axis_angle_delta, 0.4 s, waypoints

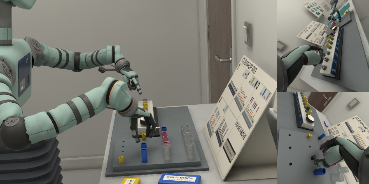R 529 -311 73, 5 4 -100, 77 64 7, 34, tips 13 16 105, 20 62 105, 5 62 105. L 499 147 91, 17 -20 -97, -62 74 -26, 0, tips 28 -65 80, 24 -93 102, 5 -34 53. Base. Camera 549 -1659 576, -2 97 -26, 100 0 -7

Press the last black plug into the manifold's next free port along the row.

right position: 0.0 -0.1 -0.5; rotation: -0.93 0.08 -0.36 0.2; gripper: 3.4; thumb: 0.0 0.0 0.0; index: 0.0 0.0 0.0; middle: 0.0 0.0 0.1
left position: 0.0 0.0 0.0; rotation: -0.97 -0.20 0.12 0.1; thumb: 0.0 -0.1 0.0; index: 0.0 0.0 0.0; middle: 0.0 -0.1 0.0
